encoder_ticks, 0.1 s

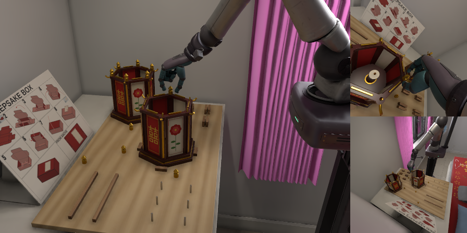R joints -12 40 -45 114 110 37 -113, 543 -152 226, 11 -3 -99, 99 -3 11, 17, tips 15 24 124, 15 70 125, 6 43 74, -10 40 66, -21 39 59. Torso joints 830. Base. Camera 382 906 696, 12 -87 -48, -99 -13 0
1909,2501,1531,3347,3304,2467,767,17,15,24,124,15,70,125,6,43,74,-10,40,66,-21,39,59,830,0,0,2048

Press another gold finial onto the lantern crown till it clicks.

1904,2474,1523,3345,3259,2457,801,17,15,24,125,15,70,126,6,43,74,-10,40,65,-21,39,59,830,0,0,2048
